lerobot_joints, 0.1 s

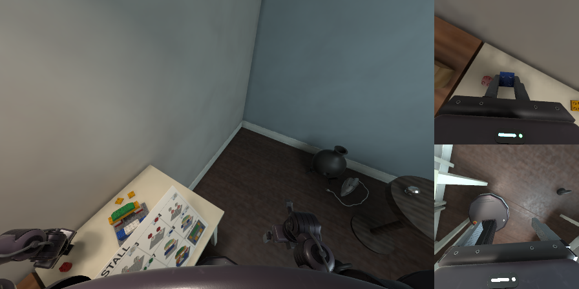R joints -41 -7 8 130 -5 -88 -6, 242 -250 116, 0 0 -100, 0 -100 0, 110. L joints 53 93 -114 99 -24 -36 -9, 230 610 81, 9 49 -87, 99 -16 1, 30. Torso joints 944. Base. Camera 130 2 803, 67 -1 -75, -2 -100 0
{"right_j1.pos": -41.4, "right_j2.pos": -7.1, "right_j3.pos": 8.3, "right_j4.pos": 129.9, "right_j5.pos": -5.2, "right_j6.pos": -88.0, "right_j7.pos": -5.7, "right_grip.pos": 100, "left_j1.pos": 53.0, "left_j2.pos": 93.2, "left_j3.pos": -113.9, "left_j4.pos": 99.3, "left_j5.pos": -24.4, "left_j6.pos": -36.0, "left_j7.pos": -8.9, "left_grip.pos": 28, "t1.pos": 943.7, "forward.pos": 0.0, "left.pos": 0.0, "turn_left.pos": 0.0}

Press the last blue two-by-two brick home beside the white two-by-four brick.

{"right_j1.pos": -41.4, "right_j2.pos": -7.1, "right_j3.pos": 8.2, "right_j4.pos": 129.9, "right_j5.pos": -5.2, "right_j6.pos": -88.1, "right_j7.pos": -5.6, "right_grip.pos": 100, "left_j1.pos": 57.6, "left_j2.pos": 89.4, "left_j3.pos": -107.8, "left_j4.pos": 105.3, "left_j5.pos": -47.8, "left_j6.pos": -41.4, "left_j7.pos": 13.4, "left_grip.pos": 19, "t1.pos": 943.6, "forward.pos": 0.0, "left.pos": 0.1, "turn_left.pos": 0.0}
